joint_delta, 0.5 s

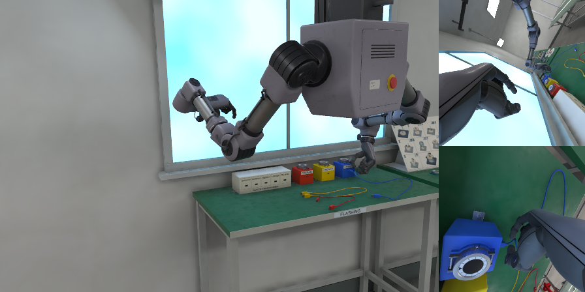R joints -6 56 77 79 -90 120, 329 -546 45, 32 72 -61, -64 -31 -70, 5, tips 16 32 108, 22 61 110, 5 44 74, -11 40 66, -27 37 59. L joints 38 -1 92 83 -102 -80, 555 21 339, 23 -68 -69, 45 70 -55, 11, tips 15 -28 125, 22 -65 126, 5 -43 74, -11 -40 66, -27 -37 60. Torso joints 481. Base. Camera -658 1027 555, 77 -60 -21, -62 -78 -4

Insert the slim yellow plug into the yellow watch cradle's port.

R459559509566522491501t500501500i500500500m500500500r500500499l500500500 L500500500500500500499t501500499i500500500m500500500r500500499l500500500 B500500500
